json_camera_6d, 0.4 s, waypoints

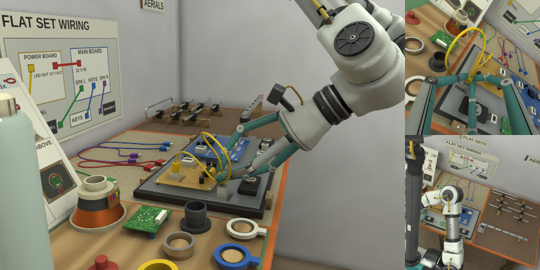R 40 69 588, -73 53 44, 29 -36 89, 6, tips 0 -15 201, 5 3 200, -6 3 200. Base. Camera 1042, 1 -96 -29
{"arm": {"position": [0.040, 0.069, 0.588], "rotation": [-0.626, -0.772, -0.107, 0.286, -0.356, 0.890], "gripper": 0.006, "thumb": [0.000, -0.015, 0.201], "index": [0.005, 0.003, 0.200], "middle": [-0.006, 0.003, 0.200]}, "base": [0.000, 0.000, 0.000]}

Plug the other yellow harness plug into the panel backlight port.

{"arm": {"position": [0.039, 0.072, 0.589], "rotation": [-0.629, -0.770, -0.108, 0.286, -0.358, 0.889], "gripper": 0.007, "thumb": [0.000, 0.006, 0.193], "index": [-0.001, -0.013, 0.195], "middle": [-0.002, -0.011, 0.195]}, "base": [0.000, 0.000, 0.000]}
